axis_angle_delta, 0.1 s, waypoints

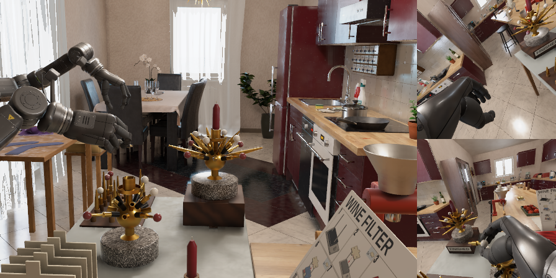R 457 -255 1174, 48 60 -64, 86 -48 19, 11, tips 15 34 124, 24 60 125, 6 60 125, -10 43 56, -22 42 52. L 489 333 1184, 9 -2 -100, -98 18 -9, 26, tips 15 -26 125, 21 -67 125, 4 -67 125, -12 -67 122, -28 -70 109. Base. Camera 397 -1275 1391, 26 94 -20, 96 -26 2

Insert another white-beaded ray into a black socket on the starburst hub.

right position: -0.4 -1.4 0.1; rotation: -0.51 0.75 -0.43 6.2; gripper: 0.0; thumb: 0.1 0.8 -0.2; index: -0.1 -0.3 -0.1; middle: 0.0 -0.3 -0.1; ring: 0.0 0.0 0.0; little: 0.0 0.0 0.0
left position: 0.0 0.0 0.0; rotation: -0.23 0.48 0.84 0.7; gripper: 2.5; thumb: 0.0 0.0 0.0; index: 0.0 0.1 0.0; middle: 0.0 0.0 0.0; ring: 0.0 0.0 0.0; little: 0.0 0.1 0.0
base: 0.0 0.1 0.0
